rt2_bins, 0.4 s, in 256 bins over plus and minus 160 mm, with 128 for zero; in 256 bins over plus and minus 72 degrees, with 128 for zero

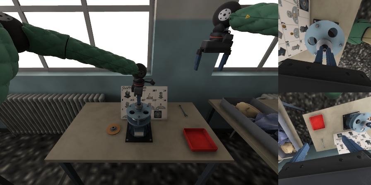R 663 -345 541, 0 0 -100, 0 100 0, 110. L 722 -1 294, 0 0 -100, -100 9 0, 12. Base. Head 0 30. Camera 154 -3 700, 86 0 -51, 0 -100 0

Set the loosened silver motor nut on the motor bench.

0 128 127 128 128 128 128 0 111 152 151 127 128 89 254 128 128 128 128 128
